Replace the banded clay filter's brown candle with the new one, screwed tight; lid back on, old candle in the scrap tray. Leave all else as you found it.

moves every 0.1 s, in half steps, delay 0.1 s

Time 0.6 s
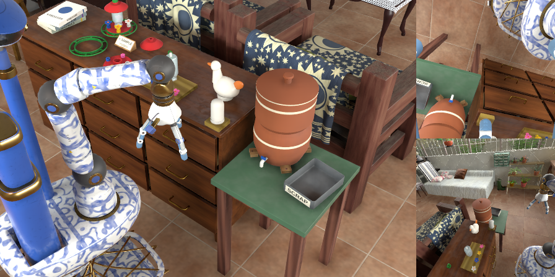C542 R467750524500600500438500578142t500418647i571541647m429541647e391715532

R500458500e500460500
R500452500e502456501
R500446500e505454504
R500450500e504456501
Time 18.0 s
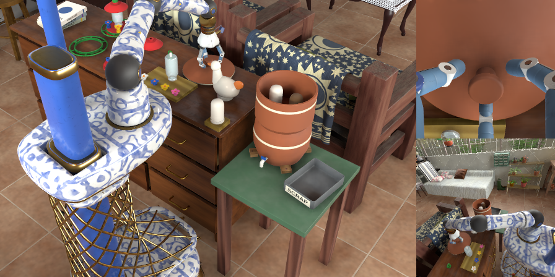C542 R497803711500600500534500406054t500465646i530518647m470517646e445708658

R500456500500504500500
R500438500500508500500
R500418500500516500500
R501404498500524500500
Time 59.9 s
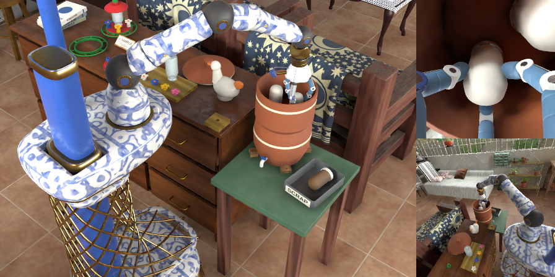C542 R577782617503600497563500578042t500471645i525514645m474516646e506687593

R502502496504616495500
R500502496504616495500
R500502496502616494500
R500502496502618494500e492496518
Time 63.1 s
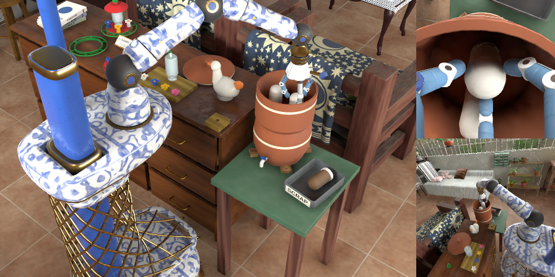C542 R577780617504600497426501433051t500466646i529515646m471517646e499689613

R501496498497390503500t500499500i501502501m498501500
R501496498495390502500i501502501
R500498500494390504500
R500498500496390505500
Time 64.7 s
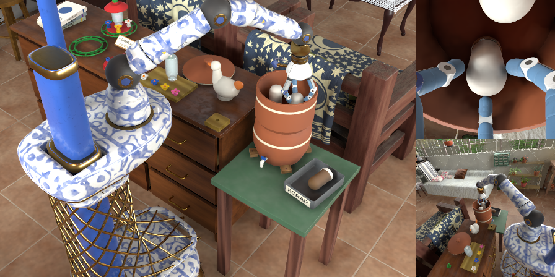C542 R578779617504600497579499562054t500465646i530517647m469518646e504685595

R500500500497390503500
R500500500497390503500
R500500500497390503500
R500500500497390503500
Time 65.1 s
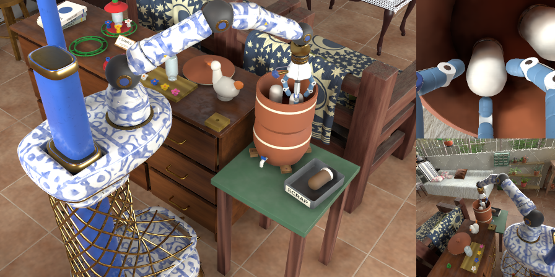C542 R578779617504600498501502600054t500465646i530517647m469518646e506686589

R500500500497390503500
R500502500495390502500
R500504500495390502500e509512473
R498504499497390503500
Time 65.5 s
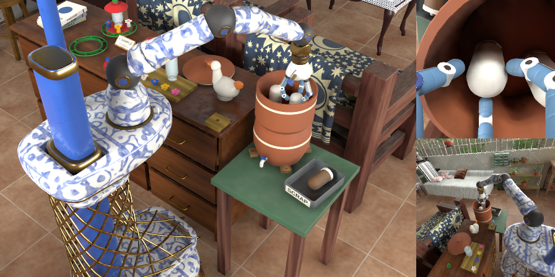C542 R578780617504600497430505571054t500465646i530517647m469518646e508688585

R501504498497396503500
R500508500497418503500
R499508502497444501500
R500506500500472500500
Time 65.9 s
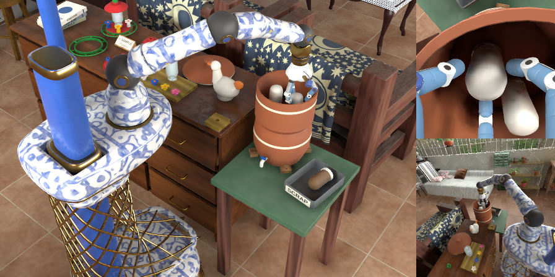C542 R578781617504600497402504519054t500465646i530517647m469518646e509690582

hold
hold
R499500502
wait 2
R498500499t500504500i496498500m504498500
R497500501500502500500
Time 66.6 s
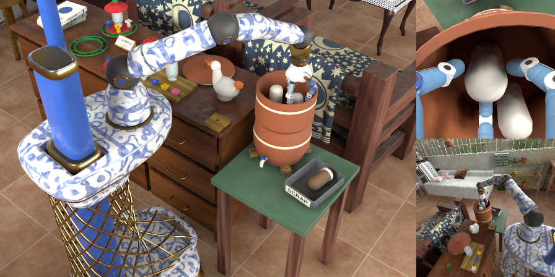C542 R578781617504600498401504515054t500465646i530517647m470518646e509690581

R497500501500504500500t500504500i496497500m504498500
R499500502500506500500t500499500i496497500m504498500
R500500500500518500500t500501500i499500500m500499500
R500500500500536500500t500513496i484492494m514491494
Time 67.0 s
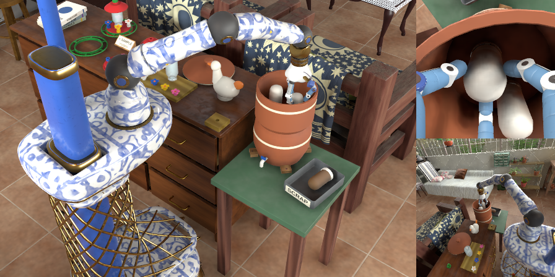C542 R578781617504600497402504519048t500467647i527515647m473516647e509690582

R500500500503568499500t500526489i470484483m528483484
R500498500503594497500t500533483i461479472m538477473
R500498500503606497500i462480474m537477474
R500498500503610497500t500531485
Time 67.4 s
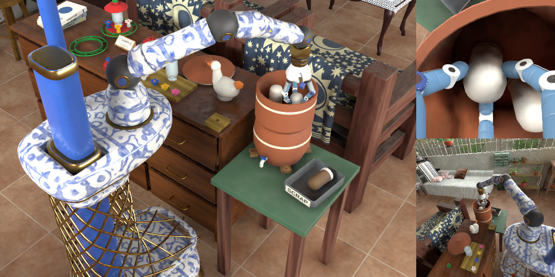C542 R578782617504600497419505558043t500470646i525514646m475516646e508689584

R500496500503610497500
R500498500504612495500
R500498500504610495500
R500496500504610495500
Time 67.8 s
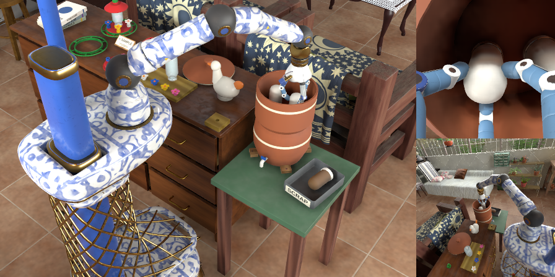C542 R577782617503600497484503599042t500471645i525514645m475516646e507688589

R500498500503610497500
R500498500504612495500
R501498498504610495500
R501498498504610495500
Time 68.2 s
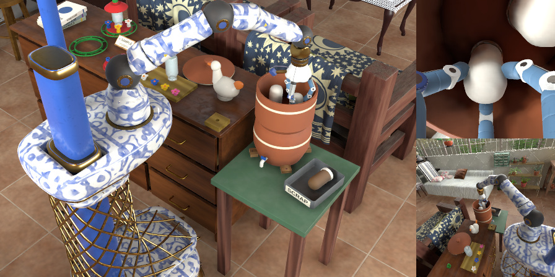C542 R577782617503600497567500574042t500471645i524514645m474516646e505687595

R501498498504610495500
R501498498502610494500
R501496498502610494500t500529486m538476473
R501496498503610493500
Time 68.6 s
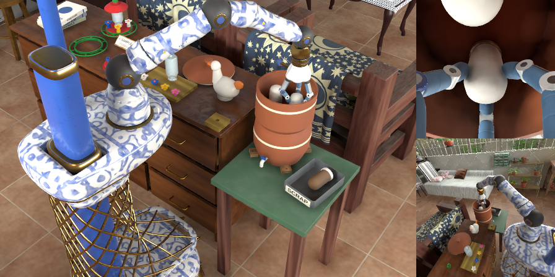C542 R577782617502600497599498515042t500472645i525515646m474516646e504687598

R499498497503610493500
R499498497502610494500
R499498497502612494500
R499498497502612494500e491498520
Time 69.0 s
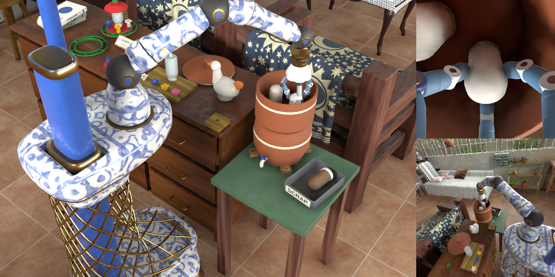C542 R578782617502600498574497432042t500472645i525515646m475517646e503688604

R499498497502610494500i461480474m537475473
R499498497502610496500
R499498497500610496500
R497498497500610496500
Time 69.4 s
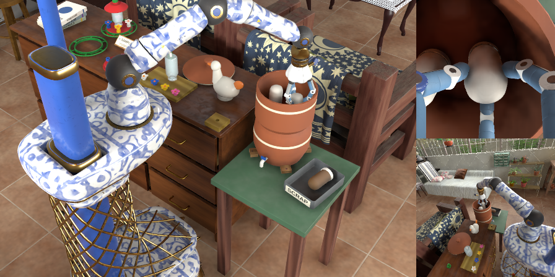C542 R578782617503600498503498400042t500472645i525515646m475517646e502689608

R496498498502610494500
R496498498502610494500
R498498499502612496500
R498498499502606496500
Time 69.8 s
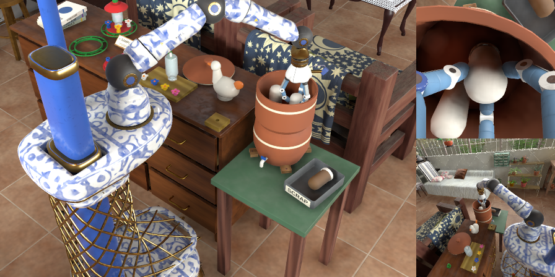C542 R578782617504600498431501427042t500471645i525514646m475516646e500691613

R498498499502582496500
R498498499501556498500
R498496499500528500500
hold
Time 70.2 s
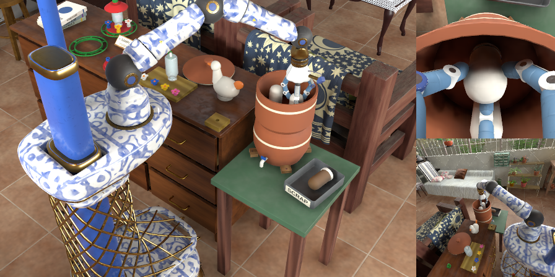C542 R578782617503600498405503470042t500471645i525514646m475516646e499692615

hold
R497498501t500523490i469485482m529480482
R500500500498498499500t500508497i488495496m511493496
Rt500499500i501500500m500500501
R500498500498494499500t500499500i501500500m499501500
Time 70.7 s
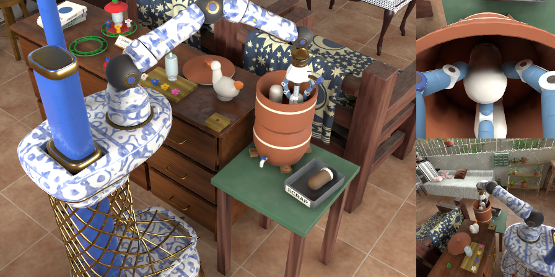C542 R578782617503600498404502473045t500469646i526515647m474516646e500692615

R500492500498480499500t500499500i501501500m499501500
R500486500498462499500t500499500i501501500m499501500
R498486499497434501500t500498500i502501500m499501500
R500490500497406503500
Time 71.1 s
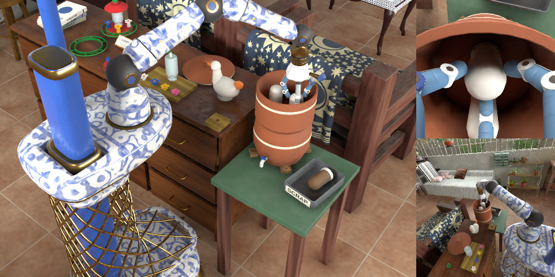C542 R578781617504600497411502455049t500468646i528516647m472517646e499691615

R500496500496392505500i503501500m499500500
R500496500496392505500i502501500m498500500
R500496500497390503500t500499501
R500498500497390503500
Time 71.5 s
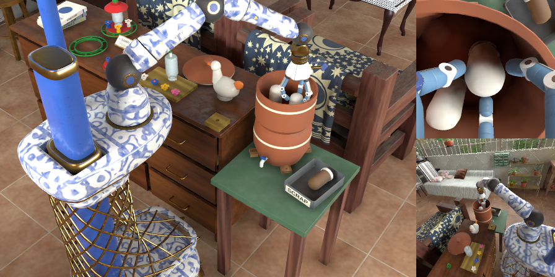C542 R577779617504600497476498403053t500466646i530517647m470518646e500688610

R498500499497390503500
R500500500497390503500t500499500
R500498500497390503500
R500500500494390504500
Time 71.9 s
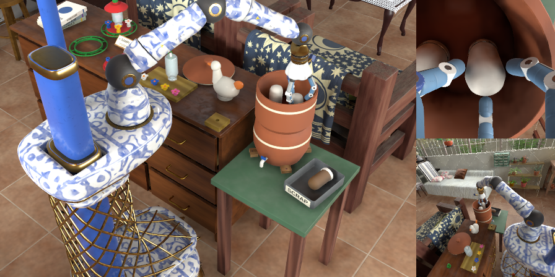C542 R578779617504600498552496415054t500465647i530517647m470518647e501686605

R500500500494390504500
R500500500497390503500
R500498500497390503500
R498498499497390503500
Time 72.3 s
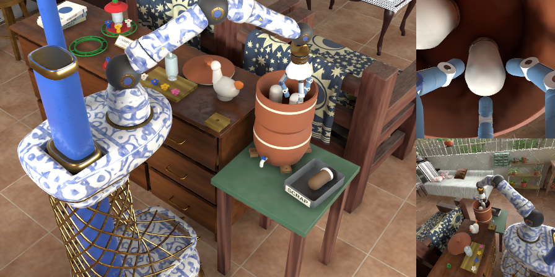C542 R577779617504600497597495478055t500464647i530517647m470518646e503685601

R500500500496392505500
R500500500496390505500
R500500500497390503500
R498500499497390503500
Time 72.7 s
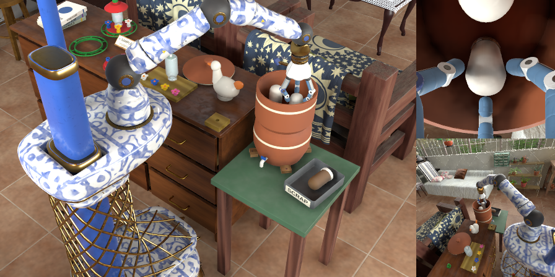C542 R578779617504600497589498545055t500464647i530517647m470518646e504685597

R500500500497390503500
R500500500497390503500
R500500500495390502500
R498500499495390502500
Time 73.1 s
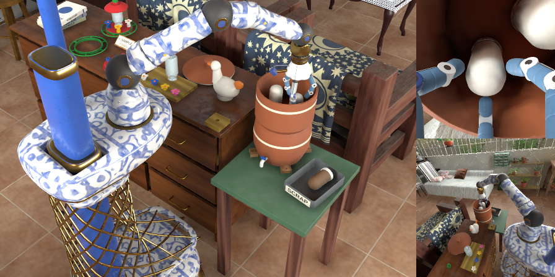C542 R578779617504600497521502598055t500464647i530517647m470518646e505686591

R499500502497390503500
R500500500496390505500
R500502500497390503500
R500504500497390503500e510512472
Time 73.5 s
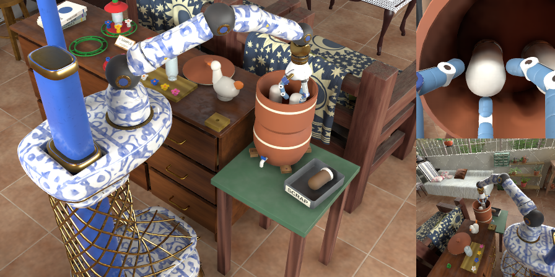C542 R577780617504600497445504584055t500464647i530517647m470518646e507687587

R498504499497390503500
R500504500497394503500
R500508500497418501500
R500512500497446501500
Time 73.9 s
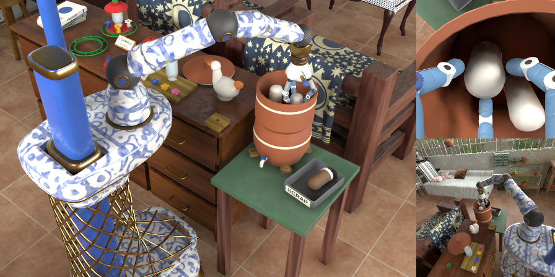C542 R577781617504600497404504527055t500464647i530517647m470518646e509690582

R500510500498472499500
R500504500
hold
hold
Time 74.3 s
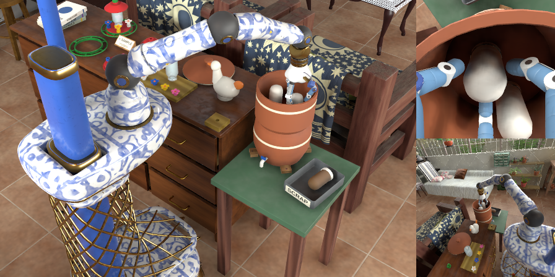C542 R577782617504600497401505515055t500464647i530517647m470518646e509690582

Rt500503500i497499500m502499500
R501498498500502500500t500505500i495497500m504498500
R501496498500504500500t500505500i495497500
R500498500502506501500t500505500i495497500m504498500
R500500500502518501500t500501500i499499500m501499500
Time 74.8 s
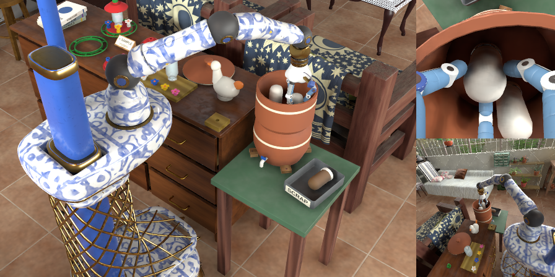C542 R578782617504600497402505517048t500468647i527515647m472517647e509690582

R500500500500538500500t500513495i483491493m515490494
R500500500501568498500t500525489i469483482m530482483
R500500500503592497500t500533483i461478472m539476473
R500498500504606495500
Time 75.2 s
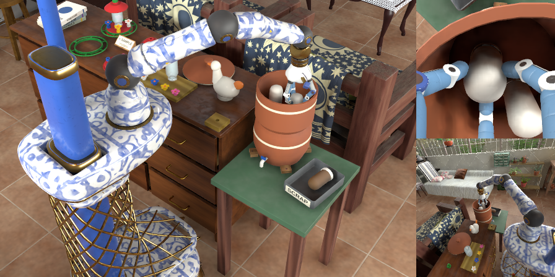C542 R578782617504600497409505542044t500470646i525514646m474516646e509690583

R500498500503610497500m537477474
R500498500503608497500i462479474
R500498500503608497500
R501496498504608495500
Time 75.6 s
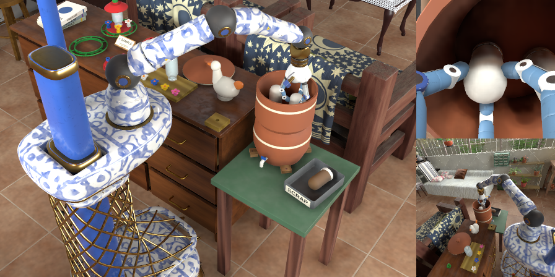C542 R577782617503600497473504596043t500471646i524514646m474516646e507688589

R501496498504610495500
R501498498504610495500
R501498498504610495500
R501496498504608495500
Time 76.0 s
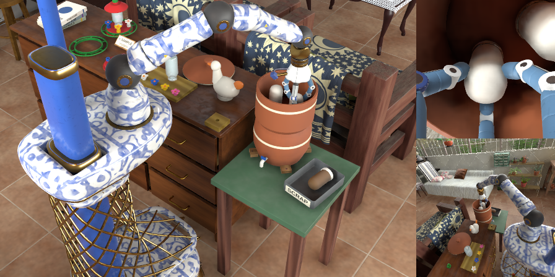C542 R577782617503600497549501587043t500472645i524515646m474517646e506687594

R501496498502608494500t500530485m537475473
R501498498502608494500
R502498496502610494500
R502496496502610494500
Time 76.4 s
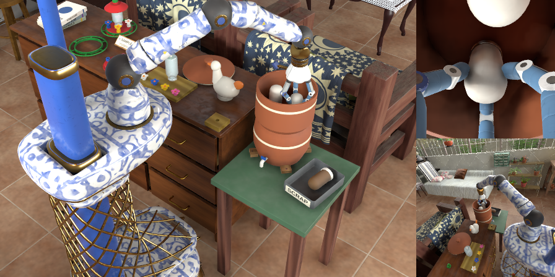C542 R577782617502600497593499537043t500472645i524515646m474517646e505687597

R502498496502610494500
R500498496502608494500
R500498496501608494500
R500498496501610494500
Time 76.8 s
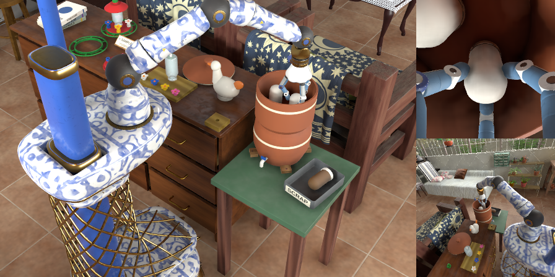C542 R577782618502600498588497452043t500472645i524515646m474517646e503688603

R500498496502610494500e490496518
R500498496502610494500i460479472m535474473
R501498498500606496500
R501496498500584496500i456485471m530469474
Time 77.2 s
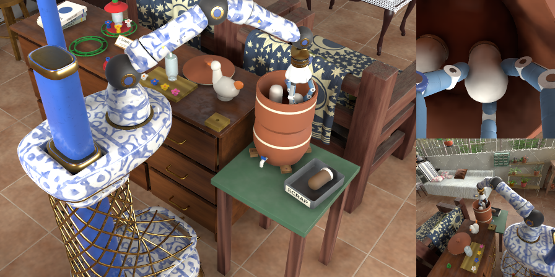C542 R577783617503600499538498408043t500472645i528510646m479520646e502688606

R502496496499556497500i454492472m526464475
R497494497499530497500i455497475m524460475
R497494497i455501476m523457474
R497494497498506499500i455503476m520455474
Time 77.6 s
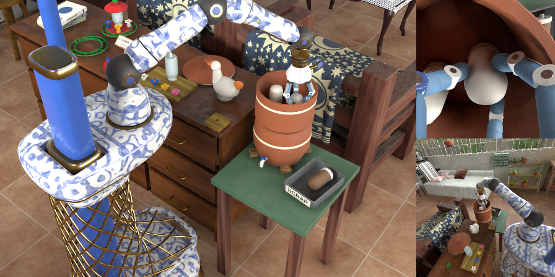C542 R578783618504600498497498400042t500472645i528500645m485527644e501689609

Rt501530484i454505475m519453473
Rt501530484i454506476m519452473
Rt501524489i460500479m521460476
R498498495498506499500t500508498i486498496m511487495
R497500497500508500500t500499500i501500500m499500500
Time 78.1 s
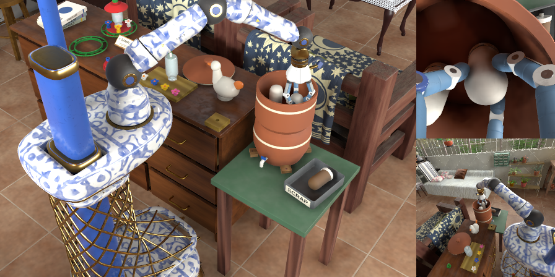C542 R578783617504600498496498400043t500471645i528500645m485527644e501689609

R497500497500508500500t500499500i501501500m499501500
R499500497498506499500t500499500i500503500m497500500
R499500497498506499500t500499500i500503500m497500500
R499498497t500496500i503506500m493500501
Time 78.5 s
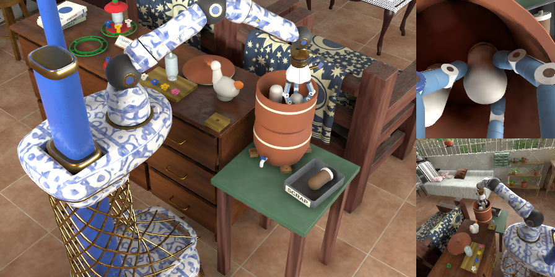C542 R578783617504600497492498400048t500468646i531501645m483528644e501689609

R498490499t500495500i503513501m491495502
R500476500500498500500t500495500i503513501m491494502
R500456500500496500500t500498500i503511501m493493501
R499440502499494502500t500501501i501510501m495495501
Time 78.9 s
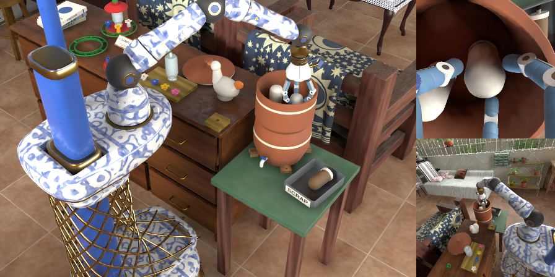C542 R578778617504600497493498400056t500462646i533514646m473522646e500686609

R489436515501494503500i499509500
R477442529502492501500i497502500m498498500
R460460548500492500500i498498500
R447476562499492502500m499499500
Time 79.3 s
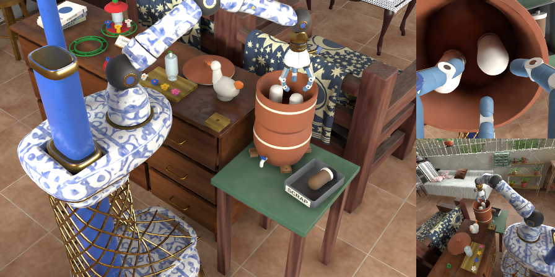C542 R573767622504600498498498400056t500464647i532520646m470518647e495679610

R436490577499492502500i499498500
R429494583501490503500
R425496588501490503500
R425496588500490500500
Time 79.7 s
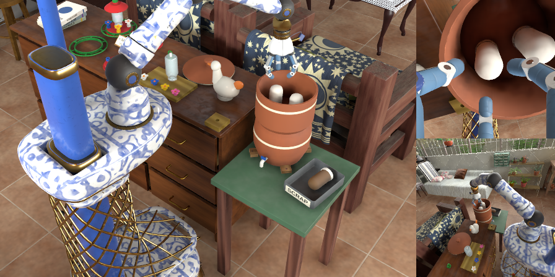C542 R561765637503600498504498400055t500464647i531518646m469518647e488674615

R425496588500490500500
R425496588501490503500
R427496588501490503500
R427498588501490503500
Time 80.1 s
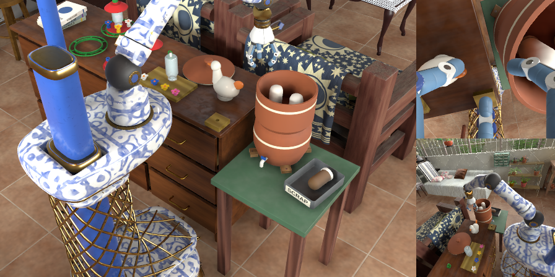C542 R543765657503600499512498401055t500464647i531518646m469518647e476670624

R425498588501490503500
R426496586501488503500
R428496587500488500500
R427496588500490500500
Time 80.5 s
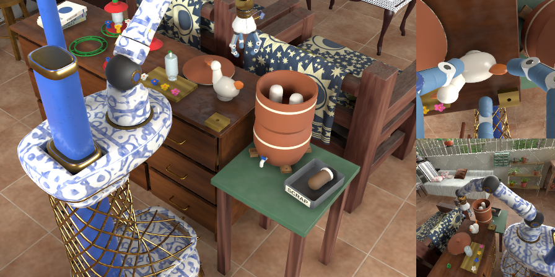C542 R528764675502600499520499402055t500464647i531518646m469518647e468670630

R425496588501490503500
R425498588501490503500
R427500588502490501500
R425506588502490501500
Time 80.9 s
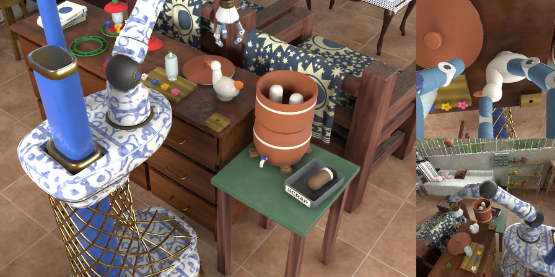C542 R514763691501600499526499403055t500464647i531518646m469518647e463672635

R429524583502490501500
R438546573501488503500
R453572558501488503500
R469588537502490501500
